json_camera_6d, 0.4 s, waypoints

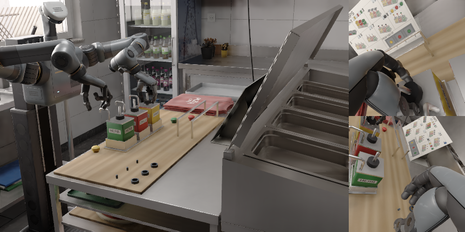R -289 -38 1451, 2 95 31, 88 -17 45, 36, tips 17 21 124, 26 73 125, 6 73 125, -13 40 66. L -123 -77 1843, 1 95 32, -98 -5 17, 21, tips 17 -20 124, 26 -71 125, 6 -44 74, -13 -40 67. Base. Camera 649, -2 -95 -31
{"right": {"position": [-0.289, -0.038, 1.451], "rotation": [-0.482, -0.259, 0.837, 0.876, -0.168, 0.453], "gripper": 0.036, "thumb": [0.017, 0.021, 0.124], "index": [0.026, 0.073, 0.125], "middle": [0.006, 0.073, 0.125], "ring": [-0.013, 0.040, 0.066]}, "left": {"position": [-0.123, -0.077, 1.843], "rotation": [-0.178, 0.320, -0.931, -0.984, -0.051, 0.171], "gripper": 0.021, "thumb": [0.017, -0.020, 0.124], "index": [0.026, -0.071, 0.125], "middle": [0.006, -0.044, 0.074], "ring": [-0.013, -0.040, 0.067]}, "base": [0.000, 0.000, 0.000]}

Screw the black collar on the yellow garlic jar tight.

{"right": {"position": [-0.289, -0.038, 1.451], "rotation": [-0.482, -0.259, 0.837, 0.876, -0.168, 0.453], "gripper": 0.036, "thumb": [0.017, 0.021, 0.124], "index": [0.026, 0.073, 0.125], "middle": [0.006, 0.073, 0.124], "ring": [-0.013, 0.040, 0.066]}, "left": {"position": [-0.123, -0.077, 1.843], "rotation": [-0.302, 0.312, -0.901, -0.953, -0.088, 0.289], "gripper": 0.005, "thumb": [0.017, -0.027, 0.122], "index": [0.025, -0.063, 0.123], "middle": [0.006, -0.044, 0.074], "ring": [-0.013, -0.040, 0.066]}, "base": [0.000, 0.000, 0.000]}
